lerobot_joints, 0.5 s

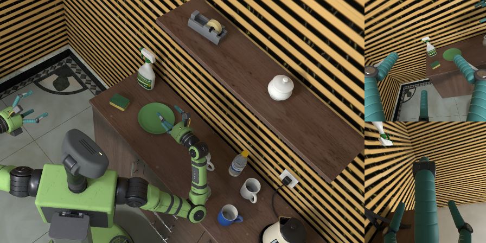R joints -4 53 48 130 -74 63 -33, 425 -300 414, 76 64 -12, -64 71 -30, 99. L joints 45 69 29 143 -74 77 37, 332 198 519, 75 -62 -22, -62 -78 9, 99. Torso joints 730. Camera -507 -202 1868, 53 -10 -84, 4 -99 14
{"right_j1.pos": -4.0, "right_j2.pos": 53.2, "right_j3.pos": 47.6, "right_j4.pos": 129.6, "right_j5.pos": -74.4, "right_j6.pos": 63.4, "right_j7.pos": -33.1, "right_grip.pos": 97, "left_j1.pos": 45.3, "left_j2.pos": 69.5, "left_j3.pos": 28.5, "left_j4.pos": 143.3, "left_j5.pos": -73.9, "left_j6.pos": 77.2, "left_j7.pos": 36.9, "left_grip.pos": 97, "t1.pos": 730.3}

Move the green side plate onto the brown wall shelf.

{"right_j1.pos": -7.5, "right_j2.pos": 46.1, "right_j3.pos": 41.6, "right_j4.pos": 126.2, "right_j5.pos": -80.5, "right_j6.pos": 65.5, "right_j7.pos": -61.5, "right_grip.pos": 81, "left_j1.pos": 51.4, "left_j2.pos": 62.4, "left_j3.pos": -9.8, "left_j4.pos": 135.5, "left_j5.pos": -83.0, "left_j6.pos": 68.3, "left_j7.pos": 37.3, "left_grip.pos": 81, "t1.pos": 730.0}
